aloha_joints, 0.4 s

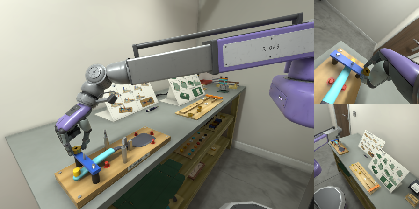R joints -27 81 220 32 -58 -60, 676 430 87, -1 0 -100, 25 97 0, 6, tips 14 29 122, 18 66 123, 7 33 70, -8 28 65, -16 31 56. Torso joints 704. Base. Camera 282 664 358, 43 -84 -32, -89 -46 -1
[-0.476, 1.405, 0.220, 0.563, -1.020, -1.041, 0.06, 0.014, 0.029, 0.122, 0.018, 0.066, 0.123, 0.007, 0.033, 0.070, -0.008, 0.028, 0.065, -0.016, 0.031, 0.056, 0.704, 0.000, 0.000, 0.000]

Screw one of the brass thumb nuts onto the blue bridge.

[-0.475, 1.408, 0.220, 0.560, -1.020, -1.037, 0.22, 0.015, 0.022, 0.122, 0.014, 0.078, 0.123, 0.007, 0.035, 0.080, -0.009, 0.029, 0.070, -0.017, 0.032, 0.068, 0.704, 0.000, 0.000, 0.000]
